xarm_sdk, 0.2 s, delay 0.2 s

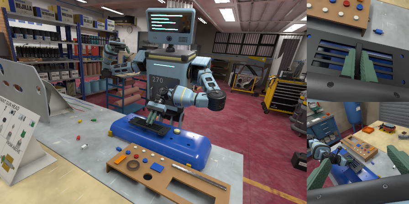R 345 -220 451, 57 77 -29, 81 -58 5, 110. L 464 116 79, 73 0 -68, 1 -100 0, 12. Base. Camera 1153 510 479, -83 -46 -33, -50 86 8
right.set_servo_cartesian([344.8, -219.9, 451.5, 170.0, -72.6, 64.1])
right.set_gripper_position(850)
left.set_servo_cartesian([464.4, 116.1, 78.7, 179.7, -47.2, 0.7])
left.set_gripper_position(90)
base.move(0.0, 0.0, 0.0)

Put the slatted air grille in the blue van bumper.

right.set_servo_cartesian([344.8, -220.0, 451.5, 170.0, -72.7, 64.1])
left.set_servo_cartesian([407.4, 38.3, 77.8, 179.8, -47.2, 0.5])
left.set_gripper_position(0)
base.move(-0.1, 0.2, 0.0)
